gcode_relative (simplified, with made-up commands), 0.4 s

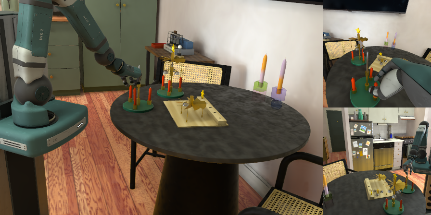R 183 452 880, -30 50 -81, 83 56 4, 9, tips 15 30 124, 16 64 125, 7 44 69. Base. Camera 781 -767 1296, -32 88 -36, 93 36 5

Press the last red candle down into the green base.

G91 G1 X-0.2 Y-0.9 Z-4.1 A0.0 B0.0 C0.0 S8.9
M100 (middle) -0.7 -0.5 3.6
